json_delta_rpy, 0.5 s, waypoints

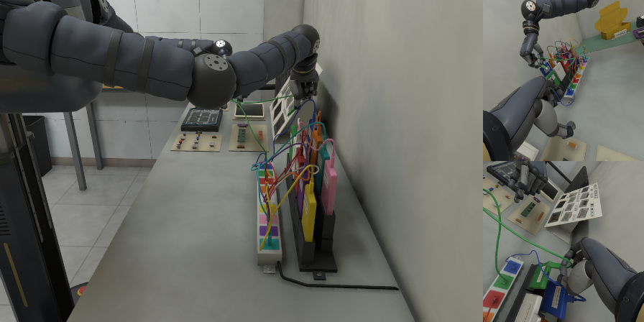R 628 114 949, 6 -2 -100, 26 97 -1, 0, tips 17 38 107, 19 52 109, 7 45 62, -10 43 56, -22 42 51. L 459 294 910, -8 -40 -91, -48 82 -31, 44, tips 15 -6 120, 15 -87 121, 6 -44 74, -10 -40 66, -21 -39 60. Base. Camera 382 -843 1265, 9 90 -44, 100 -9 1

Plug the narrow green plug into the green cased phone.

{"right": {"position": {"x": -3.1, "y": -8.6, "z": -11.9}, "rotation": {"roll": 0.0, "pitch": -0.4, "yaw": -0.1}, "thumb": {"thumb_x": 2.0, "thumb_y": 13.0, "thumb_z": -7.9}, "index": {"index_x": 3.0, "index_y": -13.1, "index_z": -8.9}, "middle": {"middle_x": 0.0, "middle_y": 1.0, "middle_z": -1.5}, "ring": {"ring_x": -0.1, "ring_y": 0.7, "ring_z": -0.6}, "little": {"little_x": 0.2, "little_y": 0.5, "little_z": -0.5}}, "left": {"position": {"x": -14.9, "y": 53.7, "z": 2.4}, "rotation": {"roll": 8.9, "pitch": -5.4, "yaw": -2.6}, "thumb": {"thumb_x": -0.9, "thumb_y": -0.7, "thumb_z": 0.2}, "index": {"index_x": 0.3, "index_y": -0.2, "index_z": 0.1}, "middle": {"middle_x": -0.7, "middle_y": -0.1, "middle_z": -0.4}, "ring": {"ring_x": 0.0, "ring_y": -0.1, "ring_z": 0.0}, "little": {"little_x": -0.4, "little_y": -0.6, "little_z": -0.6}}}
